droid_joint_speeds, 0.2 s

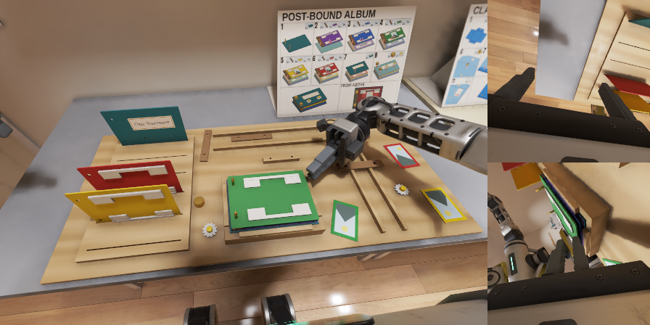R joints 54 51 -73 71 -38 98 -11, 369 -199 82, -54 79 -29, 1 -33 -94, 14. L joints 106 72 -97 89 -85 99 16, 434 435 215, 0 0 -100, -1 -100 0, 110. Torso joints 397. Base. Head -7 52. Camera 115 -9 463, 61 -8 -79, -12 -99 0

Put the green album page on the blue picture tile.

[0.19, 0.17, -0.11, 0.10, 0.15, 0.09, 0.05, 0.87, 0.00, 0.00, 0.00, 0.00, 0.00, 0.00, 0.00, 0.00, 0.002, 0.000, 0.000, 0.00, 0.00, 0.00]
